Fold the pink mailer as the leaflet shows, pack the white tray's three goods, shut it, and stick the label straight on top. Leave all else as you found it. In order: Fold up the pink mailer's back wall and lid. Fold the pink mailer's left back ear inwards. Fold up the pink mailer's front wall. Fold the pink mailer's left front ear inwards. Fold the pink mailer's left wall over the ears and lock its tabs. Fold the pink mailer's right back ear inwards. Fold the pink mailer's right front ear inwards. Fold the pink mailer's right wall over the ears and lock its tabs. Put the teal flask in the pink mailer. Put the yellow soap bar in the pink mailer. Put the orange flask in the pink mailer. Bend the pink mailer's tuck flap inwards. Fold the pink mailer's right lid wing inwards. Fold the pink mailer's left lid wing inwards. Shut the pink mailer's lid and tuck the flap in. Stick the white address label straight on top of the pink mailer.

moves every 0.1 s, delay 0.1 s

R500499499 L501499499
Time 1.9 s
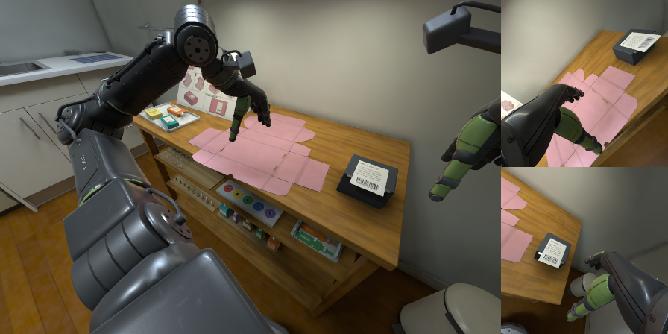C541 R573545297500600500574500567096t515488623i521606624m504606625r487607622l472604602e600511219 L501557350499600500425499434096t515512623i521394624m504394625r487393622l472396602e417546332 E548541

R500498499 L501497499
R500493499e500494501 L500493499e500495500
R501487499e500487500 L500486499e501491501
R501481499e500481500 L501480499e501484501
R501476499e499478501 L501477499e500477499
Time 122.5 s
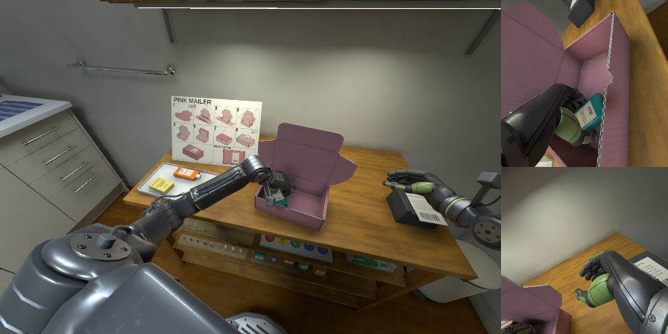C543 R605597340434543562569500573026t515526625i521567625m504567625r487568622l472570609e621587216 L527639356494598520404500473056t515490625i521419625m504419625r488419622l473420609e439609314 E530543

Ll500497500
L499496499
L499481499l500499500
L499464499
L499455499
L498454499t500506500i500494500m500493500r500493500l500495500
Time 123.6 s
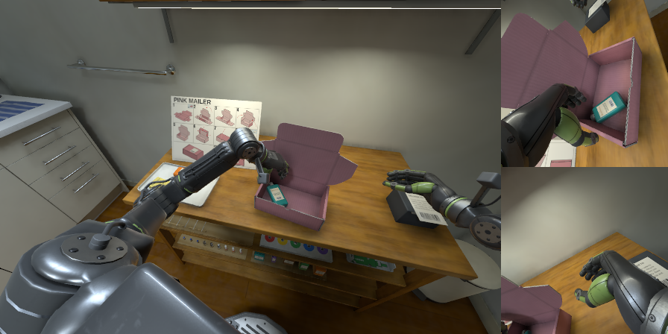C543 R605597340434543562569500573026t515526625i521567625m504567625r487568622l472570609e620587216 L511614358491598518408499462070t515496625i521411625m504411625r488410622l473411609e426599318 E530543

L432497507498485502500e450487480
L436500507498486502500e453485477
L436501507499486502500e454480475
L435502507499486502500e455477471
L434504506498486502500e462480469
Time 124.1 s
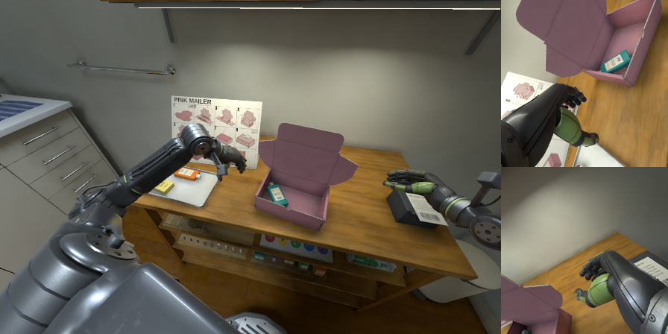C543 R605597340434543562569500573026t515526625i521567625m504567625r487568622l472570609e621587216 L479614362485598513420495440070t515496625i521411625m504411625r488410622l473412610e405591308 E530543

L434504507498486502500e472491468
L434505507499486502500
L436506507499486502500
L437506507498486502500
L441507506498487502500
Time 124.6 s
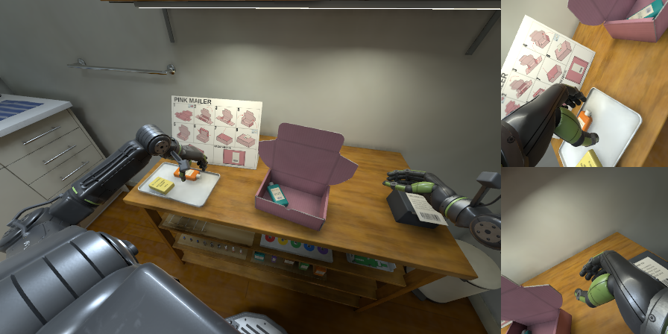C543 R605597340434543562569500573026t515526625i521567625m504567625r487568622l472570609e621587216 L440617366479598504440491420070t515496625i521411625m504411625r488410622l473412610e391590289 E530543

L446507505499488503500
L451507505499489502500
L457506504499490502500
L465506503499492502500
L474504502499494501500
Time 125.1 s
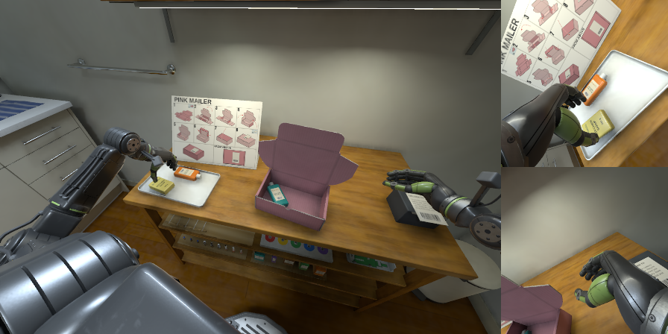C543 R605597340434543562569500573026t515526625i521567625m504567625r487568622l472570609e621587216 L415621369477597498457488411070t515496625i521411625m504411625r488410622l473412610e390593283 E530543

L486502500500497501500
hold
L501499499
hold
L501500499i500499500l499496499
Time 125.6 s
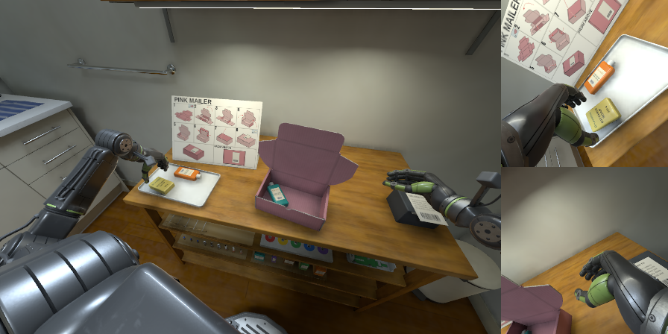C543 R605597340435543562569500573026t515526625i521567625m504567625r487568622l472570609e621587216 L408622370476597496462486408070t515496625i521411625m504411625r488410622l473412610e390593282 E530543

L501509498
L501518496
L501524496500499500500
L501524497
L501520497
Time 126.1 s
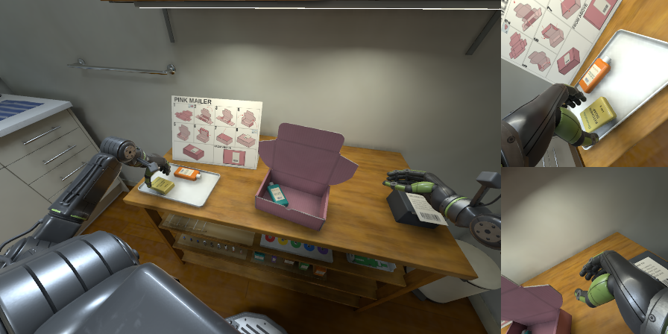C543 R605597340435543562569500573026t515526625i521567625m504567625r487568622l472570609e621587216 L408629369476597496463486408070t515496625i521410625m504411625r488410622l472408608e391596280 E530543

L501513498
L501508499
L500504499t500496500i500505500m500505500r500505500l500505501
L500501499
Lt500496500i500505500m500505500r500505500l500505500
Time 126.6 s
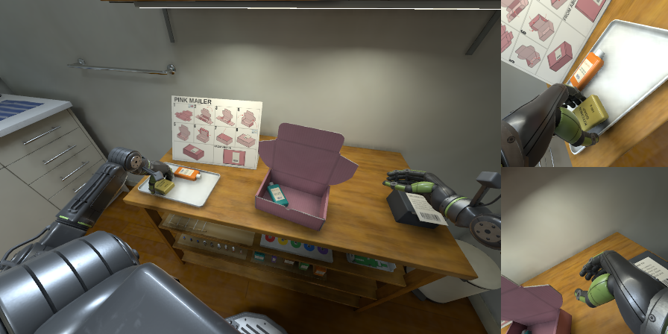C543 R605597340435543562569500573026t515526625i521567625m504567625r487568622l472570609e621587216 L408637368476597495463486408066t515494625i521413625m504413625r488413622l472412609e392599278 E530543

Lt500496500i500505500m500505500r500505500l500504500
Lt500496500i500505500m500505500r500505500l500504500
Lt500496500i500505500m500505500r500505500l500505500
Lt500496500i500505500m500505500r500505500l500505500
Lt500501500i500501500m501500500r500505500l500504500
